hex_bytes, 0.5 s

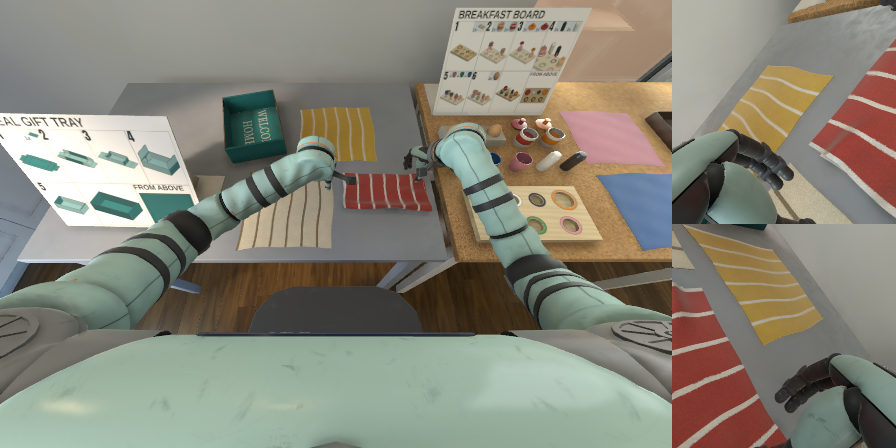R 225 533 421, 1 100 -7, -29 7 95, 42, tips 13 12 105, 18 67 105, 4 68 105. L -18 532 394, 0 100 -6, -13 -6 -99, 38, tips 13 -16 104, 18 -65 105, 3 -67 105. Base. Head 0 60. Camera 1403, 0 90 43, 100 0 0

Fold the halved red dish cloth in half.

9F283A7A17767D141374880080080080080080080080080052FA7777089680E7C67B48008008008007F77F3800800800800800800800800
